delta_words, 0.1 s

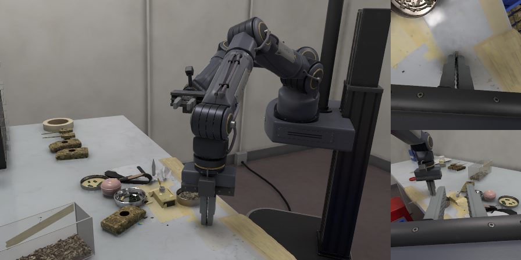R -31 246 1000, -17 0 -99, -99 0 17, 30. L 40 414 652, 0 100 0, 99 0 -17, 3. Camera 426, 1 31 95, 100 -3 0

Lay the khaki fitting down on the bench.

R right 0 L right 0 tipaway 0 open 22
